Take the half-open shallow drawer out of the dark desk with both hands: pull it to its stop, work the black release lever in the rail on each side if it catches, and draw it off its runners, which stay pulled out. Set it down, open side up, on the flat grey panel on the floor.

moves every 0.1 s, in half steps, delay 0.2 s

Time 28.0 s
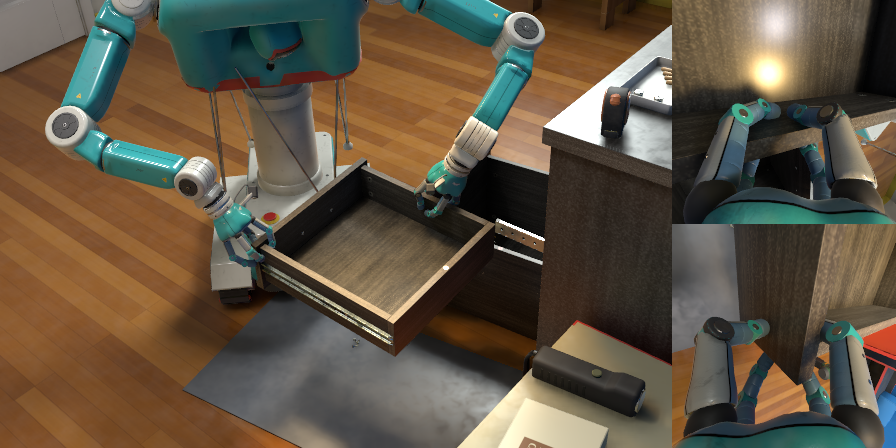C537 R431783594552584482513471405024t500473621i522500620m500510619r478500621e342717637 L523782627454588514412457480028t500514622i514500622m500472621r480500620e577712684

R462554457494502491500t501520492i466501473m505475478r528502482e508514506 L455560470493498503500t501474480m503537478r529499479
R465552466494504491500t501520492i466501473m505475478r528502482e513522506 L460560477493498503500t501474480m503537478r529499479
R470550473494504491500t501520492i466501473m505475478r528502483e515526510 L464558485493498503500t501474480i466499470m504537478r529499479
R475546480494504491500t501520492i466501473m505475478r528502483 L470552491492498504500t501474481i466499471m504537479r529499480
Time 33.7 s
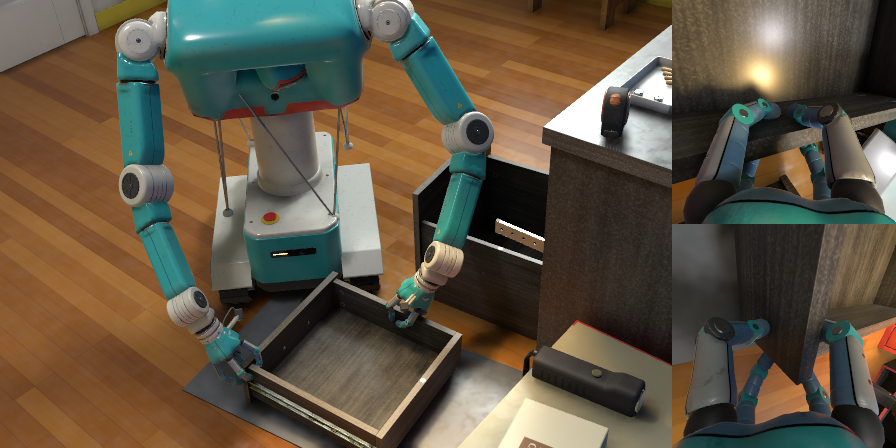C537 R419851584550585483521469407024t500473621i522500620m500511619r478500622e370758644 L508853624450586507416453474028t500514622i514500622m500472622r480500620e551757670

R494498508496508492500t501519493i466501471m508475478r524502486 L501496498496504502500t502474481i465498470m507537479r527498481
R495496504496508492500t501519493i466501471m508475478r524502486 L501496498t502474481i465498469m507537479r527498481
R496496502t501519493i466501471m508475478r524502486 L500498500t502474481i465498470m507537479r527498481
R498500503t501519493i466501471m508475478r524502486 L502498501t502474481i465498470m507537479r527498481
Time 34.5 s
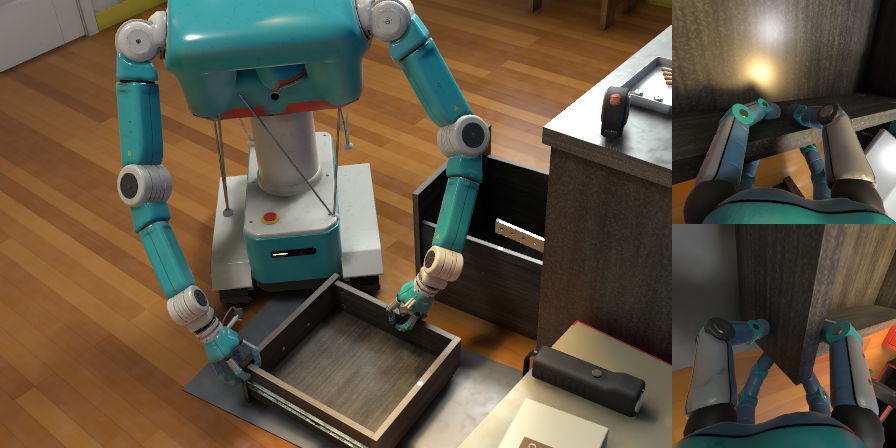C537 R418852585549585482520468407024t500473621i522500620m500511619r478500622e369759645 L507854624451587508415454475028t500514622i514500622m500472622r480500620e548757669

Rt501519493i466501471m509475478r524502487 Lt502475481i464498469m507537479r527498481
Rt501519493i466501471m509475478r524502487 Lt502474481i464498468m507537479r527498481
Rt501519493i466501471m509475478r524502487 Lt502474481i465498470m507537479r527498481
R499492502497506491500t501519493i466501471m509475478r524502487 L502494501t502475481i466498471m507537479r527498481
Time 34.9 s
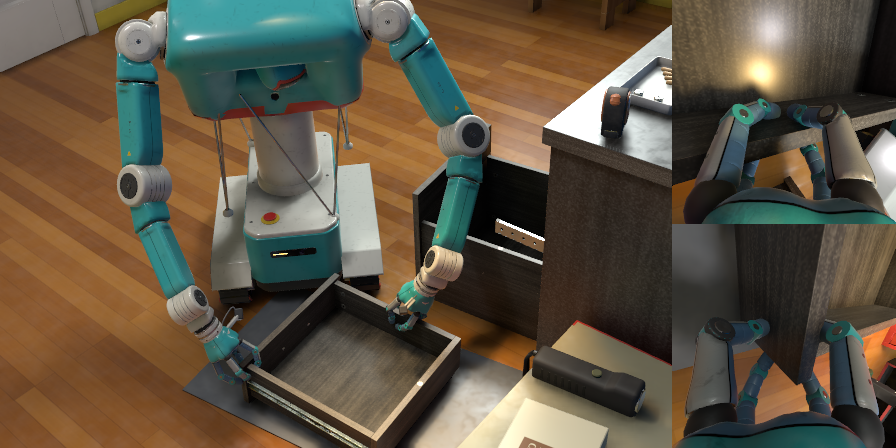C537 R418852585550585482520468407024t500473621i522500620m500511619r478500622e369759645 L507854624450587508415453476028t500514622i514500622m500472622r480500620e549757669

R499494502t501519493i466501471m509475478r524502487 L503496499t502475481i466498471m507537479r527498481
R500496500497504493500t501519493i466501471m509475478r523502487 L503498499t502475481i465498470m507537479r527498481
R500498500t501519493i466501471m509475478r523502487 Lt502475481i465498470m507537479r527498481
Rt501519493i466501471m509475478r523502487 Lt502475481i465498470m508537479r527498481
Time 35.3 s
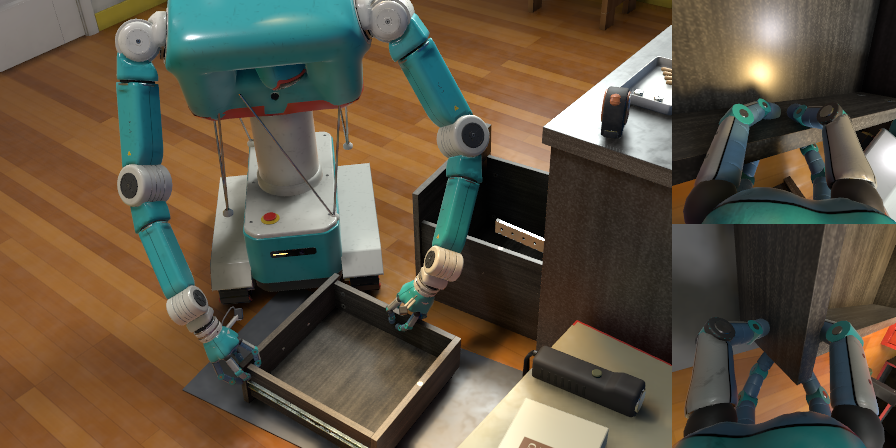C537 R418852585550585482520468407024t500473621i522500620m500511619r478500622e369758645 L507854624450586508415453476028t500514622i514500622m500472622r480500620e548757669

R499498502497504493500t501519493i466501471m509475478r523502487 L502498501t502475481i466498471m508537479r527498481
Rt501519493i466501471m509475478r523502487 Lt502475481i466498471m508537479r527498481
Rt501519493i466501471m509475478r523502487 Lt502475481i466498471m508537479r527498482
R499492502498502496500t501519493i466501471m509475478r523502487 L500492500500500500500t502475481i465498471m508537479r527498482
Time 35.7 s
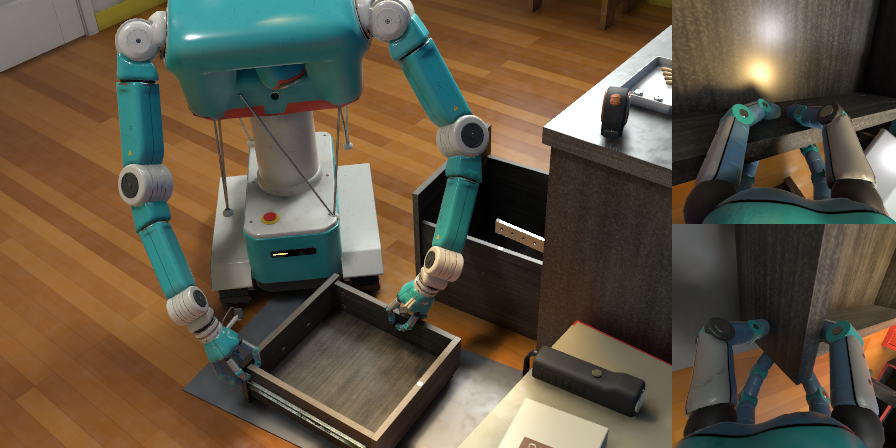C537 R418852585550585482520468407024t500473621i522500620m500511619r478500622e370758645 L507854624450586508415453476028t500514622i514500622m500472622r480500620e548757669

Rt501519493i466501471m509475478r523502487 Lt502475481i466498471m508537479r527498482
Rt501519492i466501471m510476479r523502487 Lt502475481i467498473m508537479r527498482
Rt501519492i466501471m510476479r523502487 Lt502475481i467498473m508537479r527498482
R499490502498502496500t501519492i466501471m510475478r523502487 L500492500500500500500t502475481i466498472m508537479r527498482
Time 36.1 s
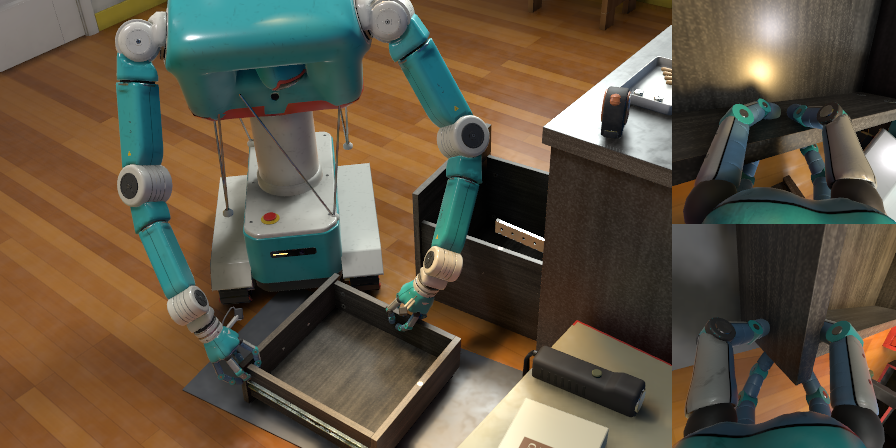C537 R418852585549585482521469407024t500473621i522500620m500511619r479500622e369759645 L507854624451587509415454475028t500514622i514500622m500472622r480500620e548757668

Rt501519492i466501471m510475478r523502487 Lt502475481i466498471m508537479r527498482
Rt501519492i466501471m510476479r523502487 Lt502475481i467498473m508537479r527498482
Rt501519492i466501471m510476479r523502487 Lt502475481i467498473m508537479r527498481
Rt501519492i466501471m510476479r523502487 Lt502475481i467498473m508537479r527498482
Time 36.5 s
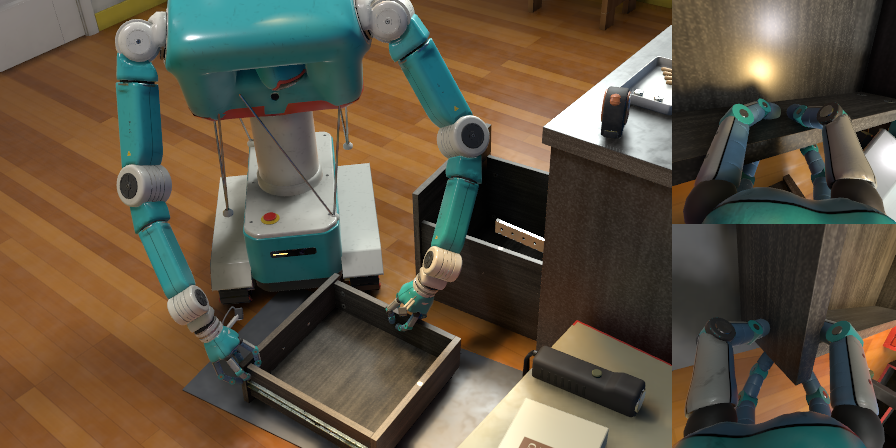C537 R418852586549585482521469407024t500473621i522500620m500511619r479500622e369759645 L507854624452587509414455475028t500513622i514500622m500472622r480500620e548757668

R499490502498502496500t501519492i466501471m510476479r523502487 L500492500500500500500t502475481i466498472m508537479r527497482
Rt501519492i466501471m510476479r522502487 Lt502475481i466498472m508537479r527497482
Rt501519492i466501471m510476479r522502487 Lt502475481i467498473m508536479r527497481
Rt501519492i466501471m510476479r522502487 Lt502475482i468498474m508536479r527497482
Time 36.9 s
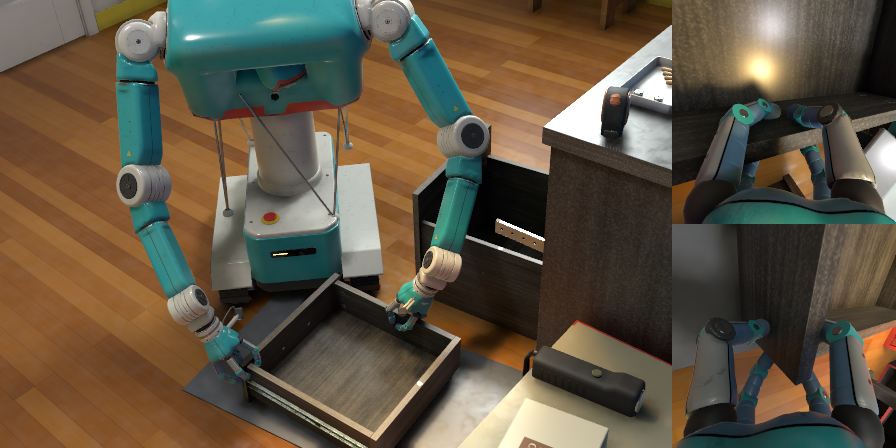C537 R418852586549586482521469407024t500473621i522500620m500511619r479500622e368759645 L507854624452587510414456475028t500513622i514500622m500472622r480500620e548757668

R500496500500500500500t501512496i476501485m505483488r514501494 L500496500t501484490i478498486m502524490r517498490
Rt500502499i495500498m501497498r503500499 Lt500497499i496500498m501505499r503500499
Rt500499500i501500500m500501500r499500500 Lt500501500i501500500m500499500r499500500
Rt500497500i502500500m500503500r497500500 Lt500502500i502500500m500499500r497500500
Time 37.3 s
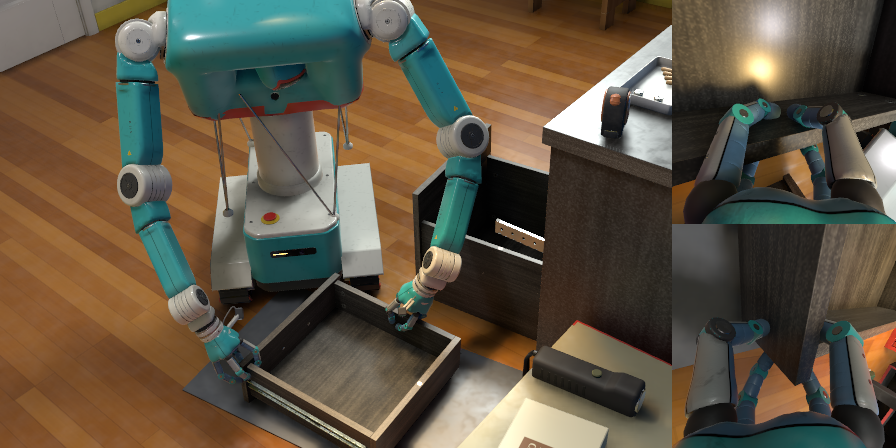C537 R418852586548586483522470407024t500473621i523500620m500511619r478500622e369758645 L507854624452587510414456475031t500514622i515500623m500470623r479500620e548757668

Rt500496500i503500500m500504500r496500500 Lt500503499i503500499m500499499r496500500
Rt500493500i506500500m500510501r491500500 Lt500509500i509500500m500496500r492500501
R499498502t500482501i518500502m500527504r482500501 Lt500522500i522500500m500485500r482500502
R499498502t500480501i523500502m500530504r480500501 Lt500528501i530500500m500473500r475500503
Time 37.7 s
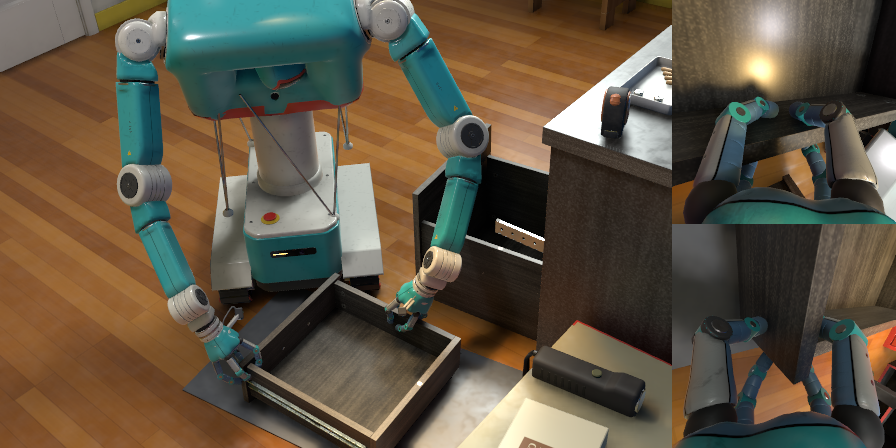C537 R418851585549586482521469407037t500467621i528500621m500517620r472500622e369758645 L507854624452587509414455475041t500521622i520500622m500467622r474500621e548757668

Rt500488501i517500502r484500501 Lt500523500i524500500m500479500r478500502
Rt500498500i508500500m500514500 Lt500512500i514500500m500490500r488500501
Rt500502501i502500500 Lm500501500r497500500
Lm500506500r501500500
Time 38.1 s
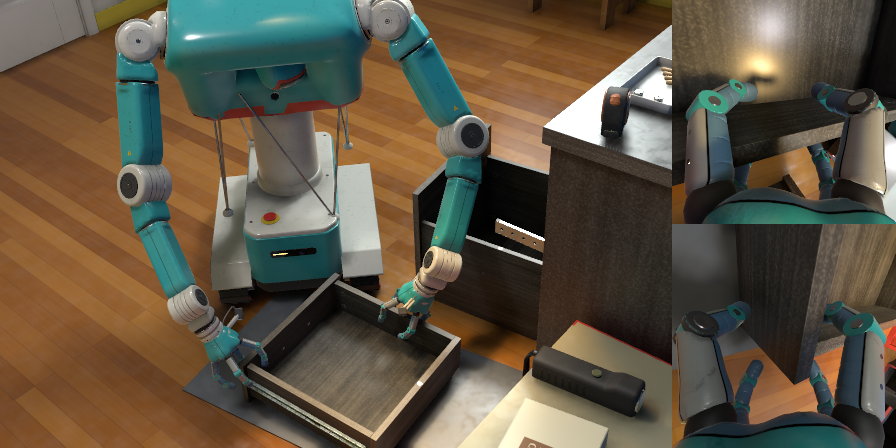C537 R418851586549586482521469407078t500452623i546500623m500543623r455500623e369758645 L507854624452587509414455475087t500546623i545500623m500445623r452500623e548757668

Rm500502500 Lm500507500
hold
R500496500498500499500 L500496500497500501500
R500496500499502494500 L503496499495500504500m500502500
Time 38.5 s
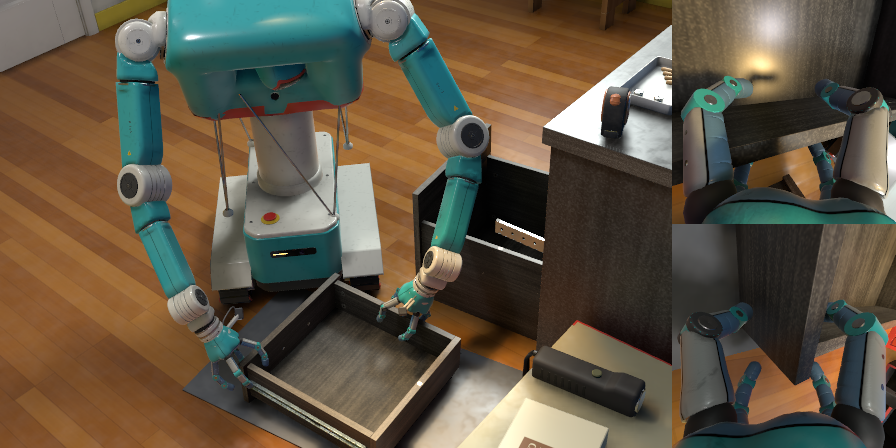C537 R418851586549586482521469407079t500453623i547500623m500546623r454500623e369759645 L507854624452587509414455475082t500546623i547500623m500452623r453500623e548757668

R499492497499502494500 L504492501495500504500
R499482497 L504482501
R498468499 L504468501
R499458502 L504458501
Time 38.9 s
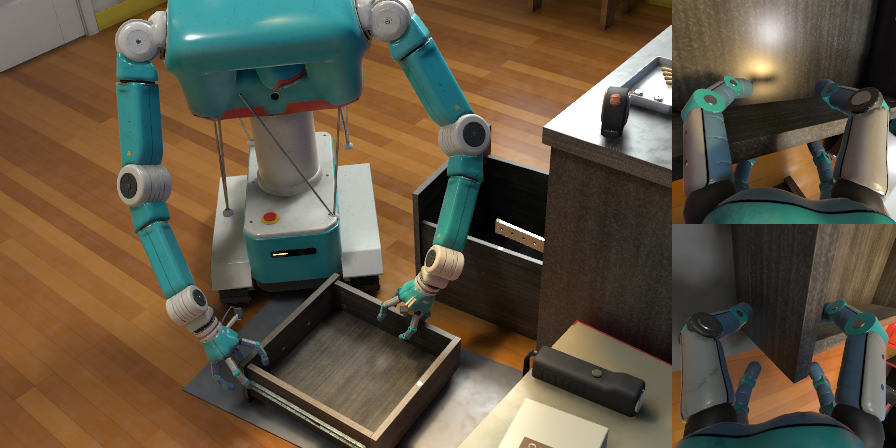C537 R418850585551584481519468407080t500453623i547500623m500547623r454500623e367759646 L508853624450586507415453476080t500547623i547500623m500453623r453500623e550757670

R500448500 L508450498
R500440500501498498500 L511440498
R500430500 L513430499
R500420500 L516422498
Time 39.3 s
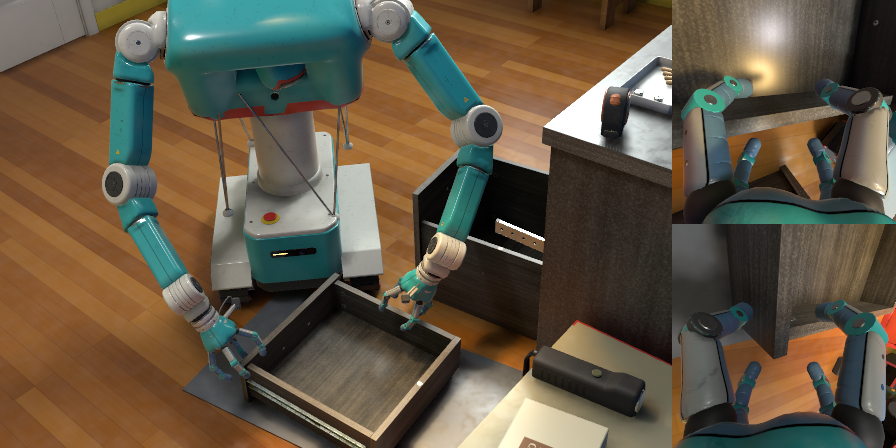C537 R418840585551584482520468407080t500453623i547500623m500547623r454500623e357759648 L510843623450587507415453476080t500547623i547500623m500453623r453500623e559751671

R500418500 L517420497
R499426497 L516426498
R501442498 L513440499
R501458498e481488492 L508458498
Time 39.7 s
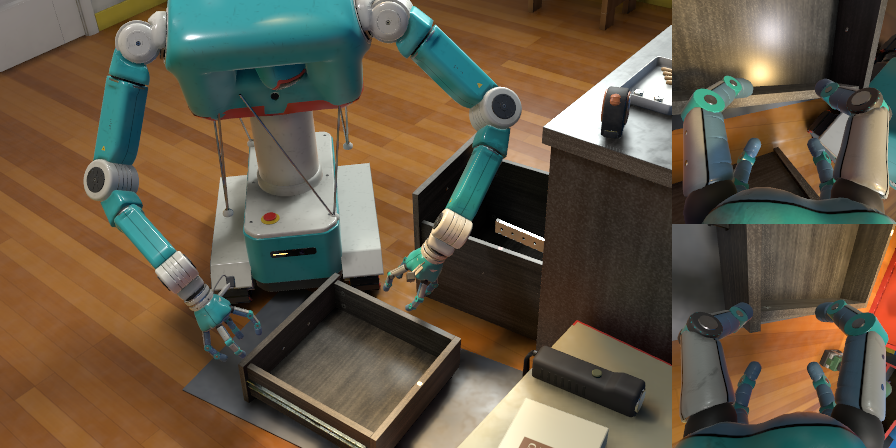C537 R418824585551584482520468407080t500453623i547500623m500547623r454500623e348756648 L513826623450587506415453476080t500547623i547500623m500453623r453500623e569742673

R500474500 L504476501
R500486500 L500488500
hold
hold
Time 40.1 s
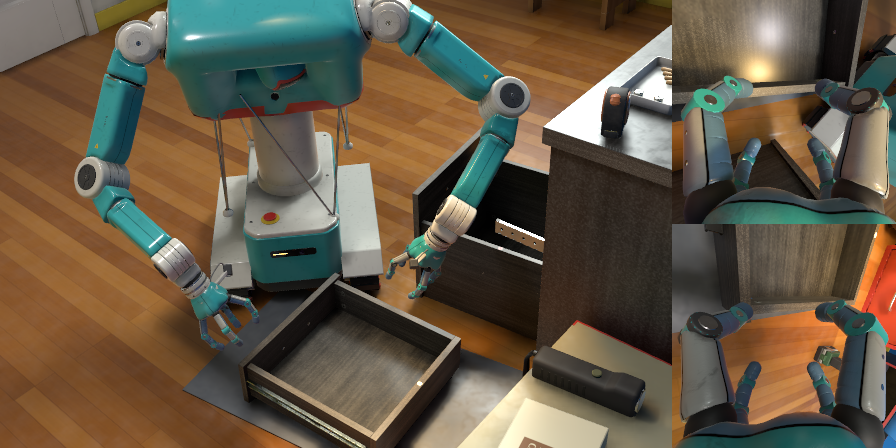C537 R418818585551584482520468407080t500453623i547500623m500547623r454500623e345755647 L514821622450587507415453476080t500547623i547500623m500453623r453500623e572739674

hold
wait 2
L501498498
hold
hold
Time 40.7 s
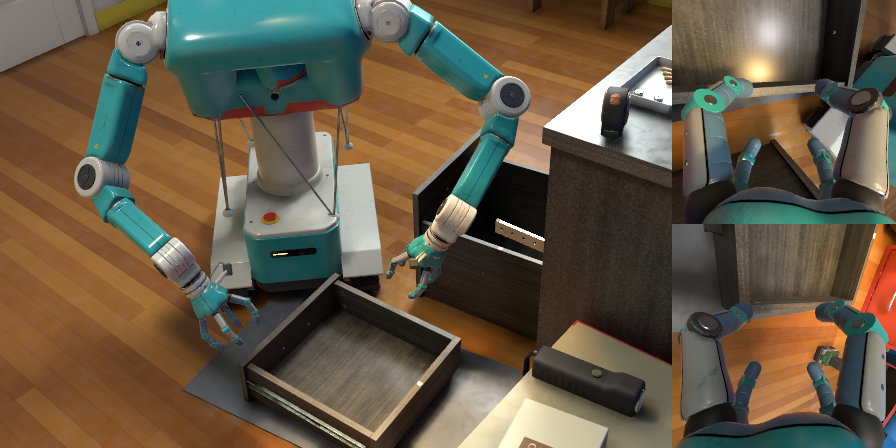C537 R418818585551584482520468407080t500453623i547500623m500547623r454500623e345755647 L514821622450586507415453476080t500547623i547500623m500453623r453500623e572739673

hold
hold
hold
hold
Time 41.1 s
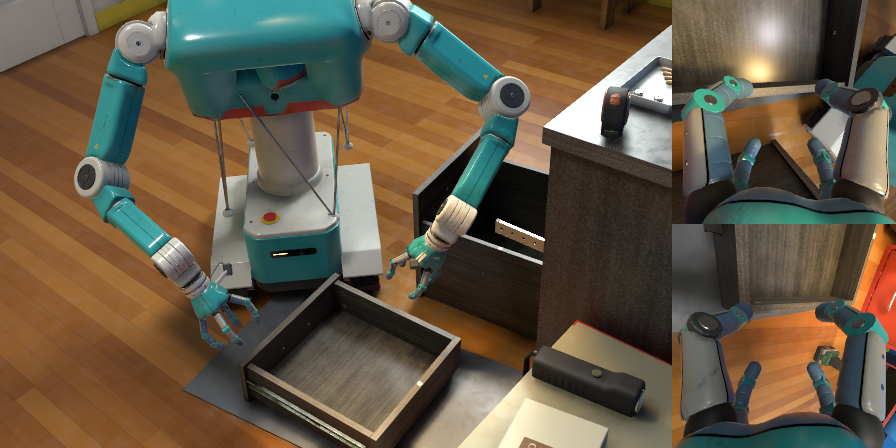C537 R418818585551584482520468407080t500453623i547500623m500547623r454500623e345755647 L514821622450586507415453476080t500547623i547500623m500453623r453500623e572739673

hold
hold
hold
hold
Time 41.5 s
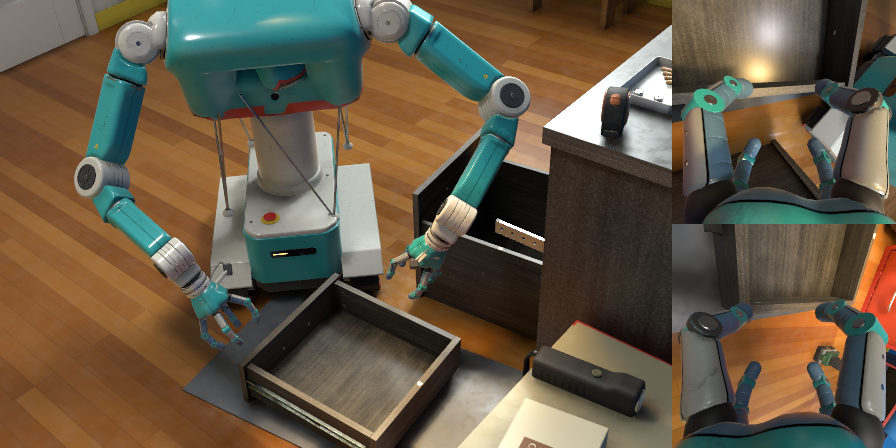C537 R418818585551584482520468407080t500453623i547500623m500547623r454500623e345755647 L514821622450586507415453476080t500547623i547500623m500453623r453500623e572739673

done
